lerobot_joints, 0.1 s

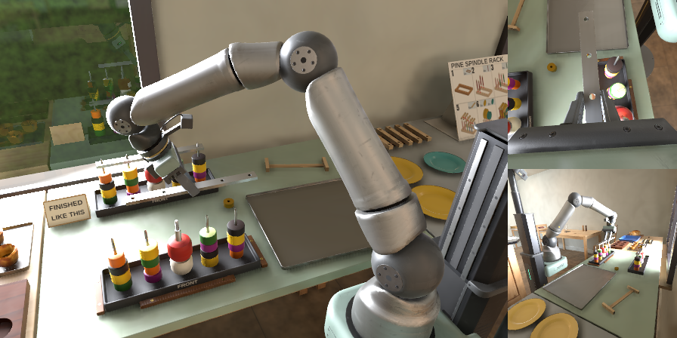R joints 71 35 38 89 -36 92 -23, 324 -388 198, -50 2 -86, 3 100 0, 26. Torso joints 470. Base. Camera 467 358 718, -31 -79 -53, -93 36 1
{"j1.pos": 70.9, "j2.pos": 34.9, "j3.pos": 38.3, "j4.pos": 88.7, "j5.pos": -35.7, "j6.pos": 92.1, "j7.pos": -23.2, "grip.pos": 24, "t1.pos": 469.8, "forward.pos": 0.0, "left.pos": 0.0, "turn_left.pos": 0.0}

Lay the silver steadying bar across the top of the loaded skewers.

{"j1.pos": 65.7, "j2.pos": 36.7, "j3.pos": 39.1, "j4.pos": 86.1, "j5.pos": -35.1, "j6.pos": 94.2, "j7.pos": -20.0, "grip.pos": 13, "t1.pos": 470.1, "forward.pos": 0.0, "left.pos": 0.1, "turn_left.pos": 0.0}
